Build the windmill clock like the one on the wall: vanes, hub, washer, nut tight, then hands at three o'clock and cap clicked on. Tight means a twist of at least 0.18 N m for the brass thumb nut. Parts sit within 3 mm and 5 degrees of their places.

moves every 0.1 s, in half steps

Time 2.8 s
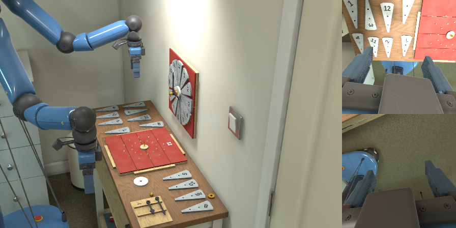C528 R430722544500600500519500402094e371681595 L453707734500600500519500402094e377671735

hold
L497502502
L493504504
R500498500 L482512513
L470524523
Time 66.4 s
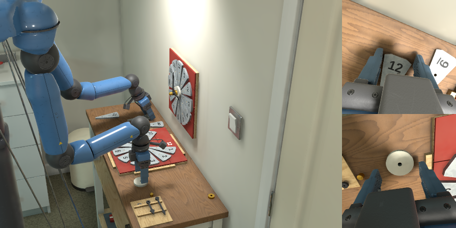C528 R466770617500600500466500594072e400715573 L469775754536591522552500414059e386709693

hold
L500502500500500500485
L500502500
hold
hold
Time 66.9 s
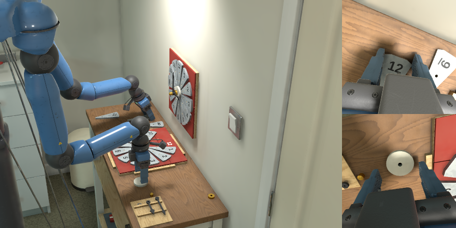C528 R466770617500600500466500594072e400715573 L469776754536591522552500414053e386709693

L500500500
L499492498
L501482495
L512466477
L521458454
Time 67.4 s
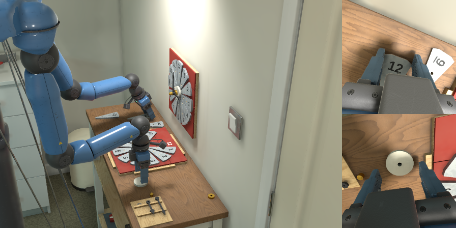C528 R466770618500600500466500594072e400715573 L470772752536591522552500415053e385709691

L532470425
L543488401
L550498390
L553498386
L552500385
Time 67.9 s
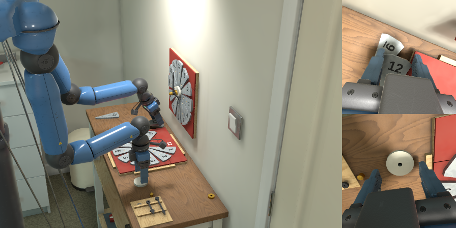C528 R466770617500600500466500594072e400715573 L482768725536591522552500415053e387710682

L552500385
L552500385
L548500387
L543498401
L534498421
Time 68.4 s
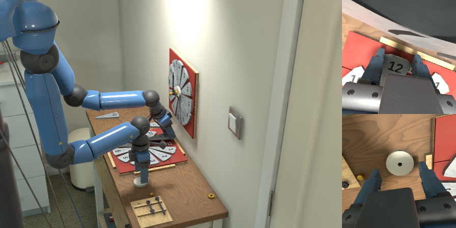C528 R466770617500600500466500594072e400715573 L495768697536591522552500415053e395708675

L522498452
L510500478
L502500492
L499500498
L500498500
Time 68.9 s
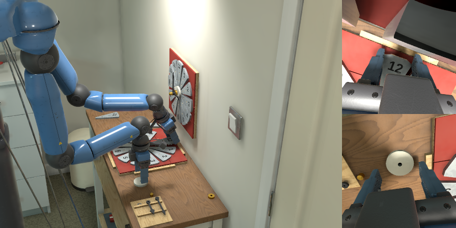C528 R466770617500600500466500594072e400715573 L499769687536591522552500414053e398707672

hold
hold
hold
L501504502
L501506502500502500500
L500510500
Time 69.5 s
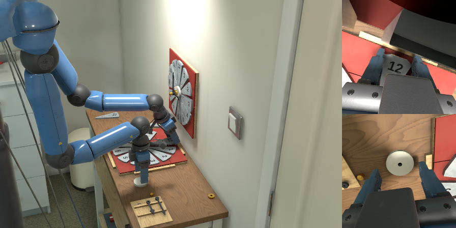C528 R466770617500600500466500594072e400715573 L499769687536591521551500414053e399706673

L500516500
L500514500
L498508501
hold
hold
L500502500
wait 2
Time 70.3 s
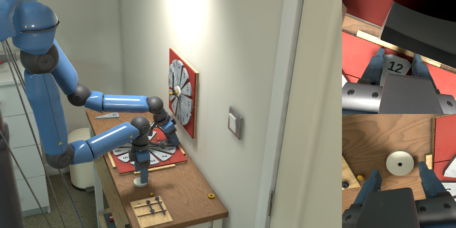C528 R466770617500600500466500594072e400715573 L499772687536591521551500414053e399706673

L500502500500500500510
L500502500500500500506
hold
hold
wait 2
L498496501
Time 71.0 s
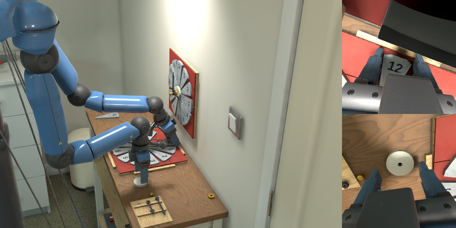C528 R466770617500600500466500594072e400715573 L499772687536591522551500414059e399706672

L498488501
L496474505
L487462513500502500500
L468466529500506500500
L446482549498508501500
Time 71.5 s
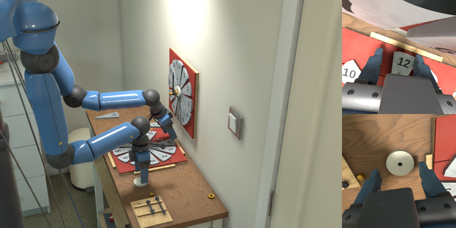C528 R466770617500600500466500594072e400715573 L494765692537591520549500413059e394708674

L427496569499510503500
L416500581499512503500
L409500585499514503500
L406500585499514503500
L408500584499512503500
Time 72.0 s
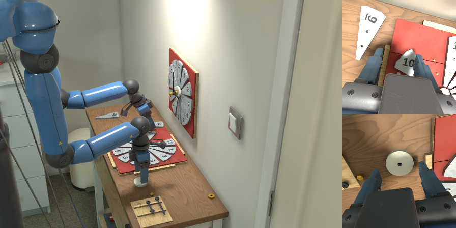C528 R466770617500600500466500594072e400715573 L469764714537592514537499407059e375714677

L409500585499512503500
L409500585500512504500
L409502585500514504500
L409502585500514504500
L409500585500512504500
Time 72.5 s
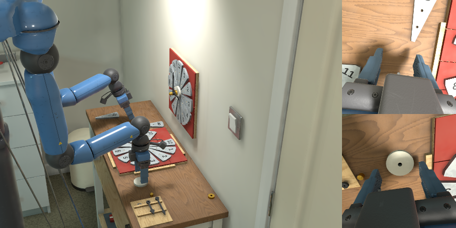C528 R466770617500600500466500594072e400715573 L444764738536593509525500403059e366715677

L409500585499512503500
L411500584499512503500
L422504573500512504500
L441506557502510503500
L462512537
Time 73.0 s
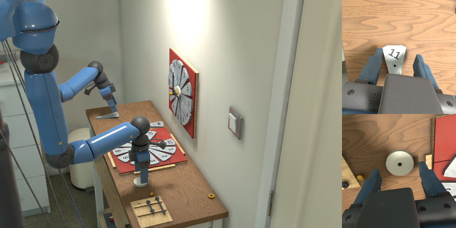C528 R466770617500600500466500594072e400715573 L423765757535594505515500401059e366714683

L481516519501502502500
L494514506
hold
L500502500
hold
hold
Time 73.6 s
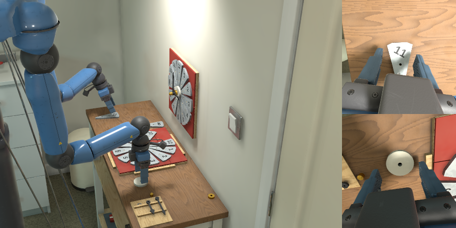C528 R466770617500600500466500594072e400715573 L422768759534594505514500401059e366714684

hold
hold
hold
L502498499
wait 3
L505500501
L513500502
L524502502
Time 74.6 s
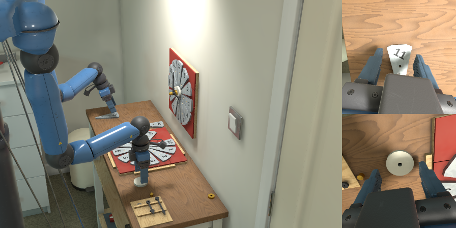C528 R466770617500600500466500594072e400715573 L423768759534594505514500401059e366714685

L531508505
L523518503
L510526501
L503530501
L500528500
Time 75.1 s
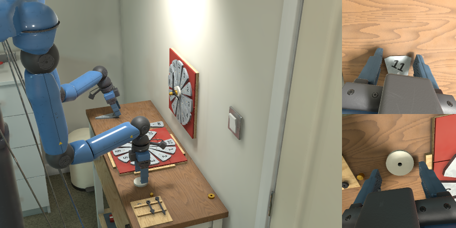C528 R466770617500600500466500594072e400715573 L428773759534594505514500401059e368714687

L499520498
L499512498
L500506500
L500502500500500500485
hold
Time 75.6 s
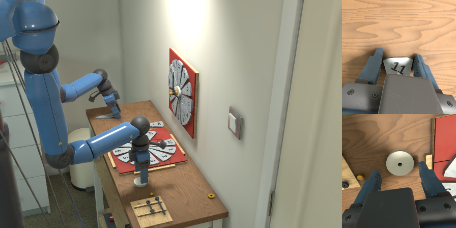C528 R466770617500600500466500594072e400715573 L428777759534594505514500401059e368713687

hold
hold
hold
hold
L501500502
L500492500
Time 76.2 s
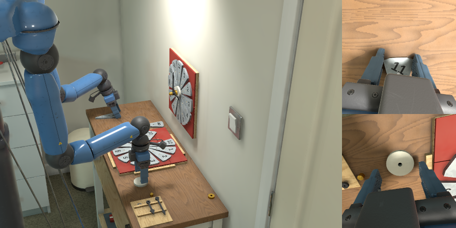C528 R466770617500600500466500594072e400715573 L428776759534594505514500401053e368713687

L505482497
L517468482500496500500
L533460469498492501500
L554470446498486501500
L574486429500482500500
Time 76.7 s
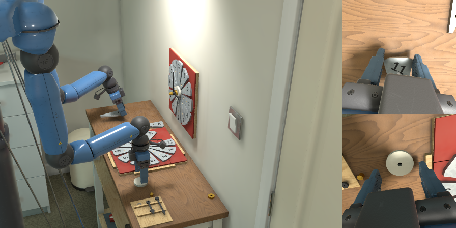C528 R466770617500600500466500594072e400715573 L438769750533594508523500403053e369714684

L585496421502480499500
L589498416499478498500
L589498416499478498500
L589500416499478498500
L588500414499478498500
